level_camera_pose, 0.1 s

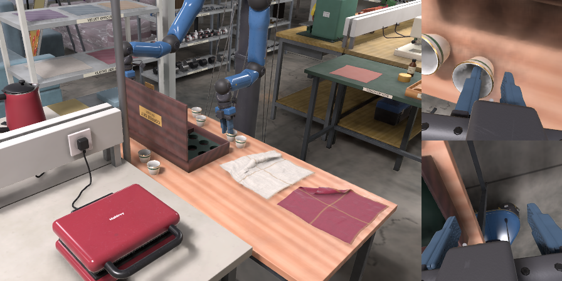R -394 765 1879, 0 100 0, -66 0 75, 94. L 113 887 1722, 15 98 -14, -69 21 69, 30. Base. Camera 927, 2 48 88, 100 -3 0
R402691720500600500434500575094 L528722681515598486431521569030 B500500500

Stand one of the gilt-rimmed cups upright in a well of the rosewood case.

L528722681515598485431521569000
